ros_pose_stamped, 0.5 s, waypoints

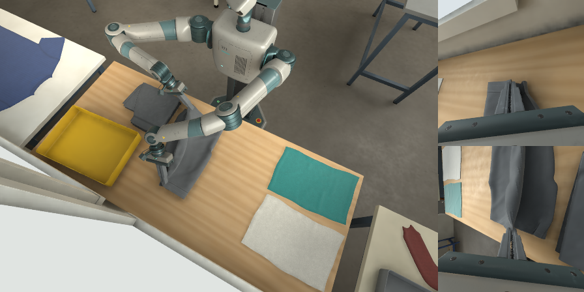R 409 -113 909, -1 58 -82, -1 -82 -58, 4. L 824 -17 878, 48 33 -81, 17 -94 -28, 4. Base. Camera 936 340 1986, -34 -17 -92, -48 87 1
right_pose: {position: {x: 0.4087, y: -0.1128, z: 0.9086}, orientation: {x: -0.953, y: 0.002, z: 0.005, w: 0.303}}
right_gripper: {position: 0.0036}
left_pose: {position: {x: 0.8240, y: -0.0169, z: 0.8776}, orientation: {x: -0.951, y: -0.043, z: -0.262, w: 0.161}}
left_gripper: {position: 0.0039}
base: {forward: 0.0000, left: 0.0000, turn_left: 0.000}

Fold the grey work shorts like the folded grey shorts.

right_pose: {position: {x: 0.4115, y: -0.1715, z: 0.8417}, orientation: {x: -0.927, y: 0.005, z: 0.002, w: 0.374}}
right_gripper: {position: 0.0000}
left_pose: {position: {x: 0.8259, y: -0.0367, z: 0.8416}, orientation: {x: -0.940, y: -0.061, z: -0.255, w: 0.220}}
left_gripper: {position: 0.0022}
base: {forward: 0.0000, left: 0.0001, turn_left: 0.000}
